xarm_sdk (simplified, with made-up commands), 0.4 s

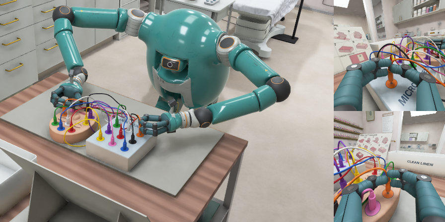R 686 -155 96, 91 42 0, 42 -90 10, 0, tips 0 -11 128, 12 3 130, -12 8 132. L 658 145 114, 74 -67 0, -67 -73 -16, 0, tips 0 9 128, 12 -4 130, -12 -9 131. Base. Camera 1681 721 912, -77 -36 -53, -47 88 9
right.set_servo_cartesian([686.3, -155.5, 96.2, 91.1, -84.3, 113.5])
right.set_gripper_position(0)
right.move_thumb(0.0, -10.7, 128.4)
right.move_index(11.5, 3.4, 130.2)
right.move_middle(-11.5, 7.9, 131.5)
left.set_servo_cartesian([658.1, 144.6, 113.9, -88.8, -80.8, -133.6])
left.set_gripper_position(0)
left.move_thumb(0.0, 9.4, 128.5)
left.move_index(11.5, -4.2, 130.1)
left.move_middle(-11.5, -9.0, 131.0)
base.move(0.0, 0.0, 0.0)

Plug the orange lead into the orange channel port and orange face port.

right.set_servo_cartesian([688.0, -156.3, 80.2, 95.0, -84.2, 109.7])
right.move_thumb(0.0, 2.3, 120.4)
right.move_index(11.5, -6.5, 123.4)
right.move_middle(-11.5, -6.6, 122.6)
left.set_servo_cartesian([658.5, 145.8, 98.0, -91.8, -81.0, -130.7])
left.set_gripper_position(2)
left.move_thumb(0.0, -3.6, 120.5)
left.move_index(11.5, 6.7, 123.3)
left.move_middle(-11.5, 4.4, 123.5)
